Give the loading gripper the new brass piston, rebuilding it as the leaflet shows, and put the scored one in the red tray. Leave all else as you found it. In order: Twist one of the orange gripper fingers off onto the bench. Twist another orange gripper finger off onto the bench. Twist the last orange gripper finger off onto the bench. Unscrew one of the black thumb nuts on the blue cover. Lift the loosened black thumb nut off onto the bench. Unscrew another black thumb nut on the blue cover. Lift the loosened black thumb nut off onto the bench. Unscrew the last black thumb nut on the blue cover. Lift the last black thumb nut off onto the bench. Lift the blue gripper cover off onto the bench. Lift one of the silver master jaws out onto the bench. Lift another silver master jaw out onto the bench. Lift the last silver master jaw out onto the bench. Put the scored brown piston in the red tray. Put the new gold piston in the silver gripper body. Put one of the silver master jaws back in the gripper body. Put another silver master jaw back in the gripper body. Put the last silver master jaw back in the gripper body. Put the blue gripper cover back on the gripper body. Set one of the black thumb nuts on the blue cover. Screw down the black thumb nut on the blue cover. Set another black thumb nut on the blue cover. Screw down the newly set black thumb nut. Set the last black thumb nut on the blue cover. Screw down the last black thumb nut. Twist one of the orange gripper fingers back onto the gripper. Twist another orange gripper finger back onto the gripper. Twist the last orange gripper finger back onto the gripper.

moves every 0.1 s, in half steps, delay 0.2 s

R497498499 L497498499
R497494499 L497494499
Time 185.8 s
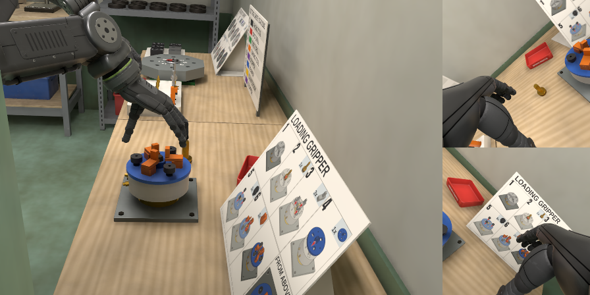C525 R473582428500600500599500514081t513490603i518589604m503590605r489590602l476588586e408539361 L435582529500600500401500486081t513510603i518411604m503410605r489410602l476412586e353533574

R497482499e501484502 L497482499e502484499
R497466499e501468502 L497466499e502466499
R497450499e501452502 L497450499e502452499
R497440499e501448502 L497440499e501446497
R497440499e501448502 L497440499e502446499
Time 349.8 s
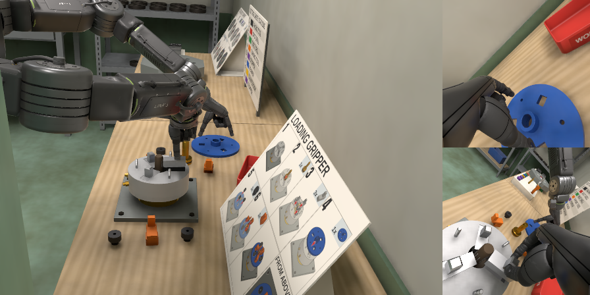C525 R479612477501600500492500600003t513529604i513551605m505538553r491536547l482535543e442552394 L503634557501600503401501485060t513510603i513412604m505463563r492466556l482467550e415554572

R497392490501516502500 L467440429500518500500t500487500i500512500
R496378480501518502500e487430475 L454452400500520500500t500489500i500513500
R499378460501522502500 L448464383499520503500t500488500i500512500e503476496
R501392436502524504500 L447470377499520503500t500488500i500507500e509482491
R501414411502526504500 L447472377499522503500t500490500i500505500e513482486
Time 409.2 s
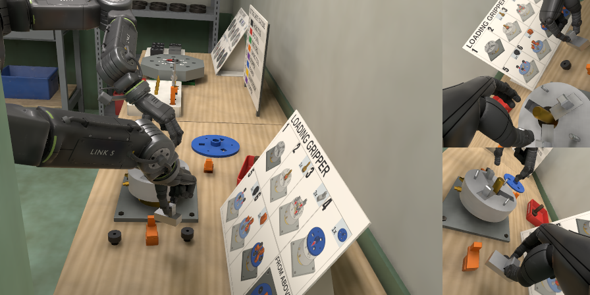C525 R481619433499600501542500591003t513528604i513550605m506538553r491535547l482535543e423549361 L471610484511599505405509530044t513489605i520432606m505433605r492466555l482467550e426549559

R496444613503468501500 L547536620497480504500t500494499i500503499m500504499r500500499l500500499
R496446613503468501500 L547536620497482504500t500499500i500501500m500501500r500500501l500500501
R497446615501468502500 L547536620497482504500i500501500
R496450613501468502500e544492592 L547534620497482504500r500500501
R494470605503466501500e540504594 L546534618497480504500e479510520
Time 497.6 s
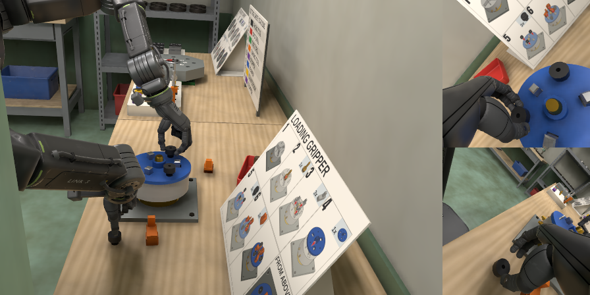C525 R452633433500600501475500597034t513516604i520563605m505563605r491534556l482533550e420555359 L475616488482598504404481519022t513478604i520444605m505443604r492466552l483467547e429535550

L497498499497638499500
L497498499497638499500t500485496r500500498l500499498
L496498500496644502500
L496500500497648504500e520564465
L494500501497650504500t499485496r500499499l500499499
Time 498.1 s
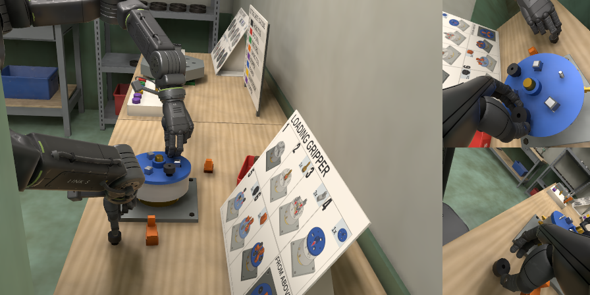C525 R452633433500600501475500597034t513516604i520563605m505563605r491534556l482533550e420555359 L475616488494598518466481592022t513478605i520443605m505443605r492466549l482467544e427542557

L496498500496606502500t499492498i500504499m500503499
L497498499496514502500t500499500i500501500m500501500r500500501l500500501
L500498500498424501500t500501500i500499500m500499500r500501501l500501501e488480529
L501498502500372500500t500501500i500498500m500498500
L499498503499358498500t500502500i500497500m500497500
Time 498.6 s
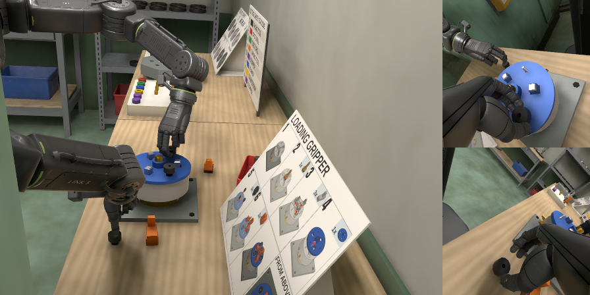C525 R453633432500600501475499597034t513516604i520563605m505563605r491534556l482533550e420555359 L475616488504598518522482596024t513479605i520442605m505443605r492466549l482466544e429551552

L499498503499358498500e487424514
L498498501499362498500m500498500e492426497
L498498501497362499500e501450484
L498498501496360497500t500501500r500500502l500500501
L501498502498354496500r500500503
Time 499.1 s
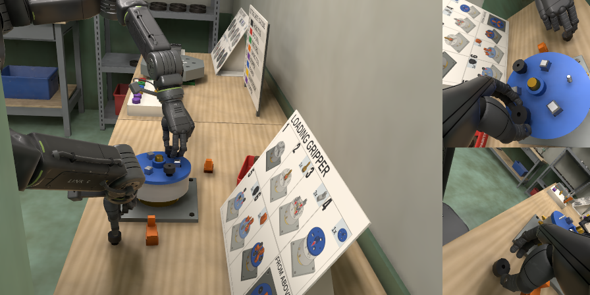C525 R452633433500600501475499597034t513516604i520563605m505563605r491534556l482533550e420555359 L475616488486598514429481567029t513481605i520439605m505439605r492466549l482466544e427537555

L502496504501352497500t499495500i500503500m500503500r499500506l500501506
L500498504501350497500i500504500m500505500e528506438
L497498504501372497500i500504500m500505500e525494435
L498498501502458499500t501497499i499500500m500500499
L500498500502552499500t502491498i499501500m500502499r500499499l501499499e492490515
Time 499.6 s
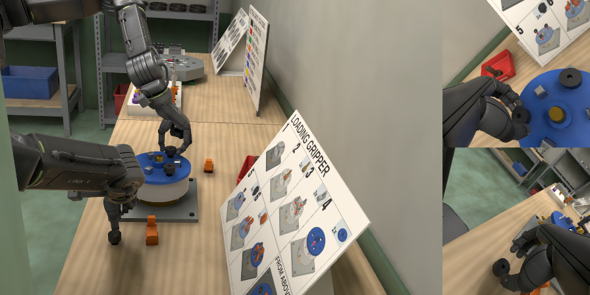C525 R452633433500600501475500597034t513516604i520563605m505563605r491534556l482533550e420555359 L475616488483598494406482470025t511480605i520443605m505442606r491467555l482468550e431535546

L497498499501618502500t503486496i499504499m500505498r500500498l501500498
L496498502500642500500t502484495i500506498m500506498r500500497e479500550
L496500502500644500500t500483495i500506498m500507498l501500498
L497498499500640500500t498485496r500500498l501500498
L497498499498636501500i499507499r500500498
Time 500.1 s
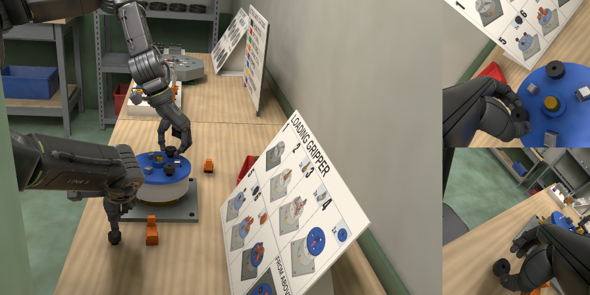C525 R452633433500600501475499597034t513516604i520563605m505563605r491534556l482533550e420555359 L474616488482598505405481526022t515477604i520443605m505443605r491466553l482467548e428534551

L498498501498636501500t497486496r500500498l500500498
L498498501496638502500
L498498501496644502500t497485495i499506498r500500498l500500498
L496500502496648502500e522566461
L496500502496648502500e532540436
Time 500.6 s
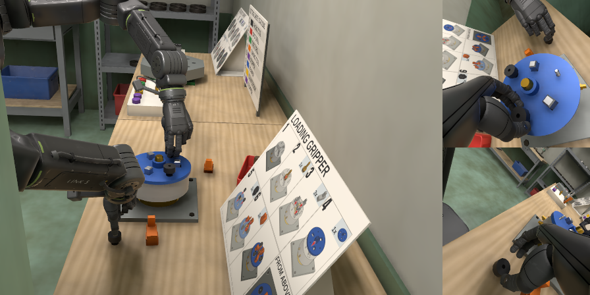C525 R452633433500600501475500597034t513516604i520563605m505563605r491534556l482533550e420555359 L474616488497598520483480597022t514477605i520443605m506443605r492467550l482467545e428546556

L497498499496616502500t496486496r500499498l500499499
L497498499497568504500
hold
hold
L499498498
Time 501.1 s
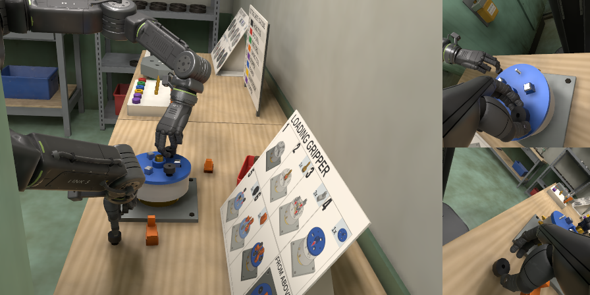C525 R452633433500600501475500597034t513516604i520563605m505563605r491534556l482533550e420555359 L474616489509598515552482583022t513477604i520443605m506442605r492466548l482466544e431551547

L499498498500498500500t496487496i499506499r500499500
L501498497500464500500t498494498i500502499m500503499
L501498497500416500500t500501500i500499500m500499500r500501500e485480540
L504498498499376498500r500501500
L503498501499358498500t501501500i500498500m500498500e475442547
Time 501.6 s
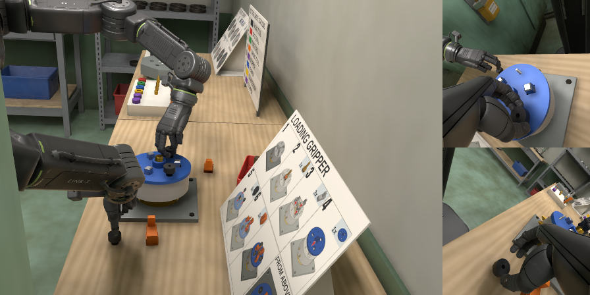C525 R452633433500600501475499597034t513516604i520563605m505563605r491534556l482533550e420555359 L475616488506598518536481591023t512478604i520443605m506442605r492465548l482466544e430550550

L500496500497356499500t501502500i500498500m500497500
L498496501497362499500m500498500
L496496502497368499500e496426484
L496498502497370499500i500501500e502468486
L498498501497370499500t500501500r500500501l500500501
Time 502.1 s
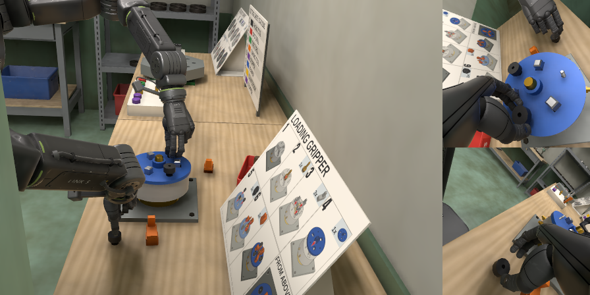C525 R452633433500600501475499597034t513516604i520563605m505563605r491534556l482533550e420555359 L475616488489598515440481578029t513481605i520440605m506439605r492466548l482466544e427535554

L502498504499362498500i499500500r500500503
L503498505501356497500t499496500i499501500m500503500r500500507l500501506
L500498504503352496500i500503500m500505500e526504441
L497498504503372496500
L497498499502458499500t501500500i500503501
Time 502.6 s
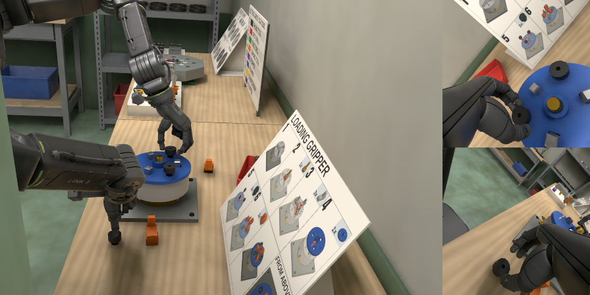C525 R452633433500600501475500597034t513516604i520563605m505563605r491534556l482533550e420555359 L475616489481598500402481500027t512480605i520441605m506441605r492467553l482467547e428534551

L499500498500552500500t502495499i499500500e492500520
L497500499501618502500t502489497i499502499m499503498r500500498l501500499
L496500500500640500500t502484496i499504499m499505498l501500498
L496498500500642500500t500484496i500505499m499506498r500500497e482510543
L497498499498640501500t498486496m500507498l501500498
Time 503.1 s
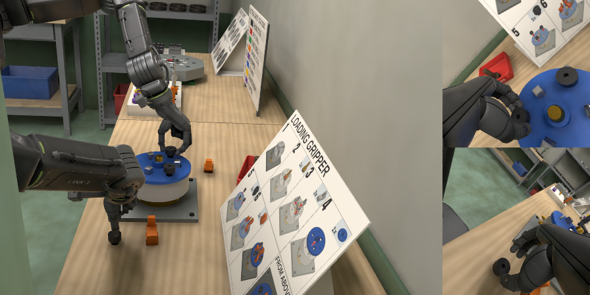C525 R452633433500600501475499597034t513516604i520563605m505563605r491534556l482533550e420555359 L475616488482598504403481515022t514478604i519443605m505443605r492466554l482467549e429534551

L497498499497638499500i499506498m500508497r500500498l501500498
L498498501497636499500t497487496i499506498r500500498
L498498501498638501500r500500498l500500498
L496498502496642502500e517574480
L496498500497648504500t496486496m500507498r500500498l500500498
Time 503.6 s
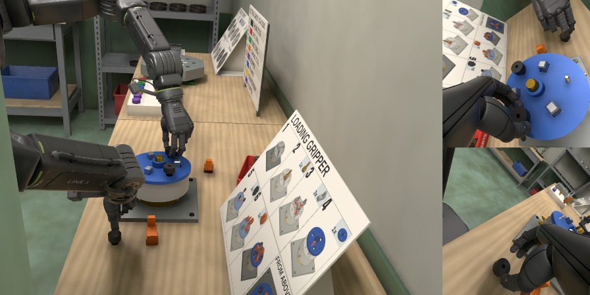C525 R452633432500600501475499597034t513516604i520563605m505563605r491534556l482533550e420555359 L474616488494598518463481591022t514477604i520443605m505443605r492466551l483467546e427543557

L496498500497646504500t496488497
L497498499496580502500t498495499i500502500m500503499l500500499e518524461
L500498500498484501500t500501500i500499500m500500499r500500501l500500501
L502498499500402500500t500501500m500499500
L501498502500362500500t500502500i500498500m500498500e478450543
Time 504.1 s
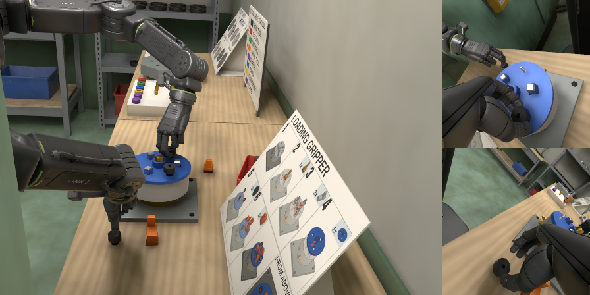C525 R452633433500600501475499597034t513516604i520563605m505563605r491534556l482533550e420555359 L475616488506598517534482592023t515478605i520443605m505443605r492467549l482467544e430551551

L499498503497356499500m500498500
L498498501497358499500i500499500
L498498501497362499500e496440493
L498498501497362499500
L499498503497358499500t500501500i500501500
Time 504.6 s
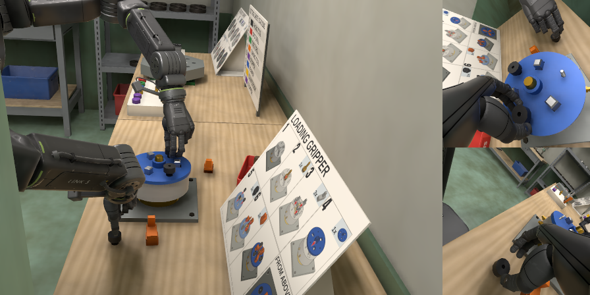C525 R452633433500600501475499597034t513516604i520563605m505563605r491534556l482533550e420555359 L475616488489598515439481577027t515480605i520440605m505440604r492467550l482467545e427538556

L499498503499354498500t499501500r500500502l500500501
L500498504501352497500t498496500i500504501m500504501r500500505l500500505
L500498504503350496500e529510435
L499498503503394496500i500504500
L498498501502488499500t501494499i500501499m500500499l500500501
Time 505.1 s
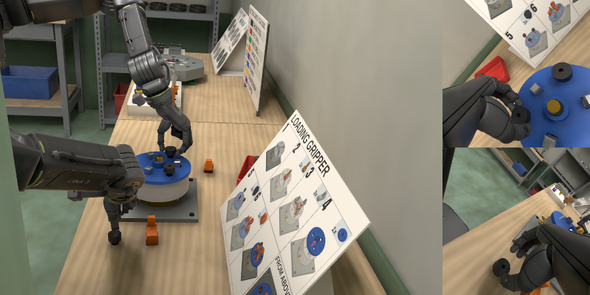C525 R452633433500600501475500597034t513516604i520563605m505563605r491534556l482533550e420555359 L475616488482598496403482483025t512480605i520443606m505443605r492467554l482467549e430536548

L497500499501576502500t502489497i499503498m500502498r500499498l500500498e487500532
L497500499501628502500t503485495i499504498m500504497r500500497
L496498500500644500500t502485496i499505499m500506498l501500498e478498548
L496498500500646500500t500485496i499507499m500507498r500500498l501499498
L497498499497644499500r500500498
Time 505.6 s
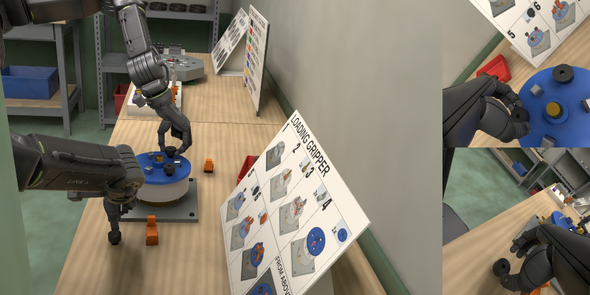C525 R452633433500600501475499597034t513516604i520563605m505563605r491534556l482533550e420555359 L475616488482598503402481511022t514478604i520444605m505443604r492466553l482467548e429536550

L498498501497638499500t499487496r500500498l500500498
L498498501497638499500t498486496r499500498l500500498
L496498502498640501500
L496498500497646504500r500500498l500500498e520568469
L496498500497648504500
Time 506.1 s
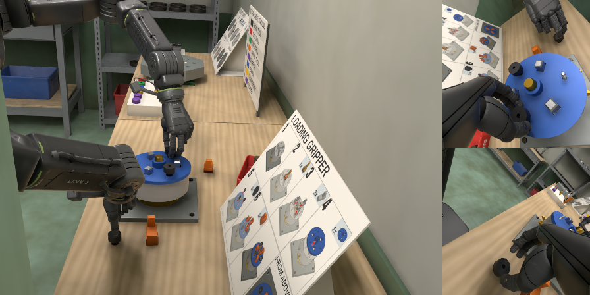C525 R452633432500600501475499597034t513516604i520563605m505563605r491534556l482533550e420555359 L474616488494598518461481590022t515478604i520443605m505443605r492466550l482467545e427541557

L496498500497640504500
L496498500496596502500t497486496r500499499l500499499
hold
L497498499498516501500
hold
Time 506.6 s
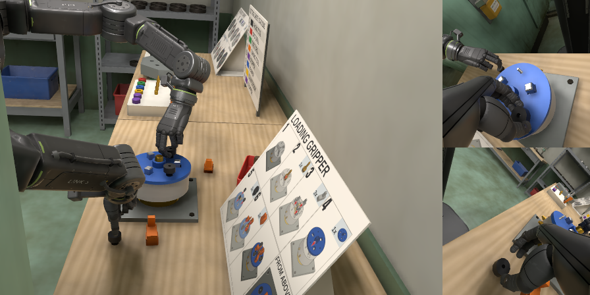C525 R452633433500600501475500597034t513516604i520563605m505563605r491534556l482533550e420555359 L474616488509598515551482584021t515477604i520443605m505443605r492466548l482466543e431553548

Lt496486496i500507498r499499499l500499499
hold
L499498498501488502500t497490498i500505499m500505499r500499500
L500498500501446502500t500497500i499501500m500501500r500500501l500501500e490484523
L502498499502400499500t501500500i499499500m500499500r501501501
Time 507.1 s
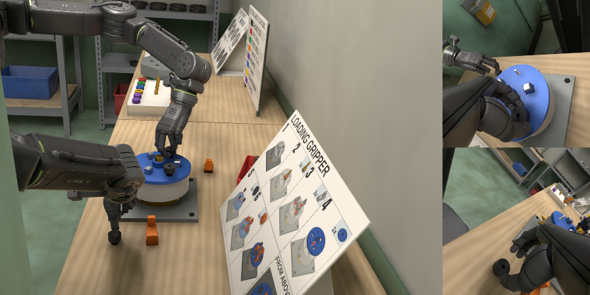C525 R452633433500600501475500597034t513516604i520563605m505563605r491534556l482533550e420555359 L474616488509598515551482584022t513478605i521444605m505443605r491465547l482465543e431554548

L503498501500366500500t501501500i499498500m500499500l500501501
L501498502499354498500t501502500i499498500m500498500e478446543
L499498503497356499500t501502500i499498500m500497500
L498498501497360499500
L497498499497362499500i500499500m500500499e499448489
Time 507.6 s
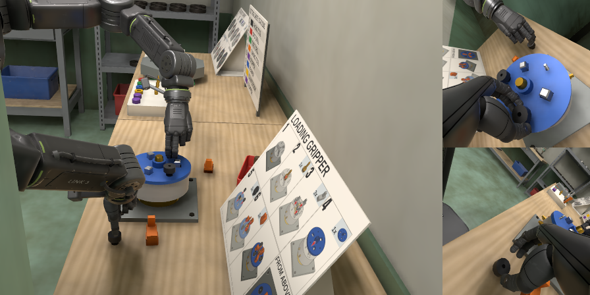C525 R452633433500600501475499597034t513516604i520563605m505563605r491534556l482533550e420555359 L475617488496598519476480595027t514480605i520440606m505441605r492466548l481466543e428547555

L498498501497360499500t500501500m500501500r500500501l501500501
L499498503498356496500t499501500m500500501r499500503l500500503
L500498504500354496500t498497500i500503500m500500501r499500507l501501506
L500498504501352497500t498495499i500506499m500505500e527502443
L499498503501356497500t499494499i500503499m500502499r500500504e529500431
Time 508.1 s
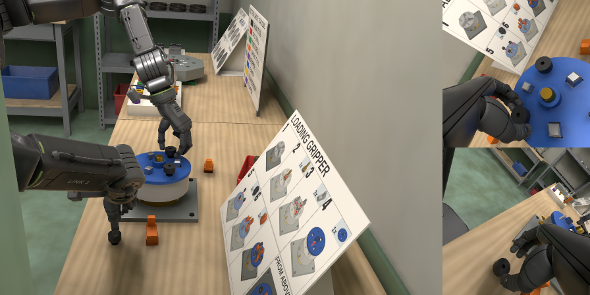C525 R452633433500600501475499597034t513516604i520563605m505563605r491534556l482533550e420555359 L475616488482598503403482517029t514481605i520439606m505440606r492466551l482466546e428537553

L498498501502428499500t501490498i500504499m500504499r500500499l500500499
L499498498502526499500t503484496i499505499m500505498e498494501
L497498499503604501500t503484496i499506499m500506498r500500498
L498498501500638500500t503484496i499506499m500507498r500500498l501500498e477494551
L497498499500646500500r500500498
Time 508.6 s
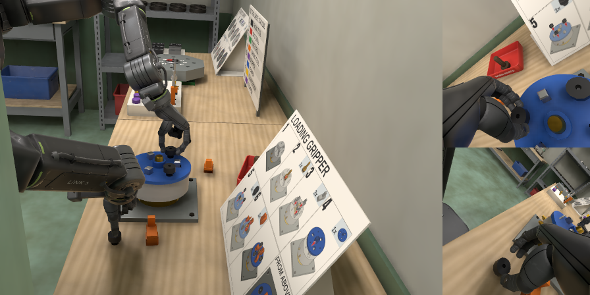C525 R452633432500600501475499597034t513516604i520563605m505563605r491534556l482533550e420555359 L475617488483598496404482478022t511478604i519444605m505443605r492466553l482467548e431536546

L497498499498646501500r500500498l501499498
L496498497498642501500r500500498l500500498
L497498499498638501500r500500498
L497498499498640501500t500485496r500500498l500500498
L496500500498642501500
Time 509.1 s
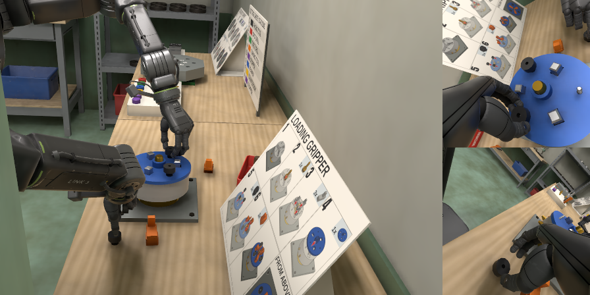C525 R452633433500600501475499597034t513516604i520563605m505563605r491534556l482533550e420555359 L475616488489598516442481579022t514477605i520443605m505443605r492466550l482467545e427539556

L495500498496648502500e522564461
L493500499497650504500t498486496r500499498l500499499e527546440
L495498498496598502500t499493498i500504499m500503499r500500499
L497498499498506501500t499500500i500501500m501500500r500500501l500500501e503498494
L498498501498420501500t499501500i500499500m500499500l500501501e486472530
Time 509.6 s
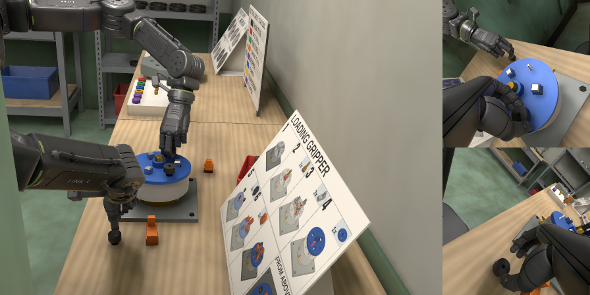C525 R452633432500600501475500597034t513516604i520563605m505563605r491534556l482533550e420555359 L475616488506598518532481593022t515477605i520442605m505443605r492466548l482466543e429550552

L499498503500374500500t498501500i500498500m500498500r500500501
L499498503500362500500t499501500i500497500m500497500
L500498500497364499500t500502500i500497500m500497500e489424506
L500498500497368499500t500502500m500497500e494428492
L498498501497370499500t500503500i500499500m500499500r500500502l500500501e498464492
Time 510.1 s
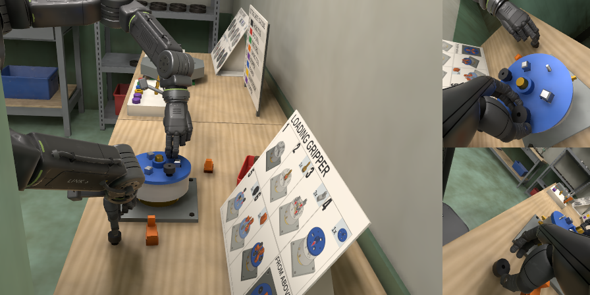C525 R452633433500600501475500597034t513516604i520563605m505563605r491534556l482533550e420555359 L475617488493598518462481591028t514480605i520439606m506440605r492466549l482467544e427541555

L499498503497368499500i500501500l500500502
L499498503499364498500t499501500m500501500r500501502l500500503
L502496504501360497500t499494499i500504499m500503500r500500505l501501505
L500498504501356497500i500506499m500505500
L499498503501378497500i500505500
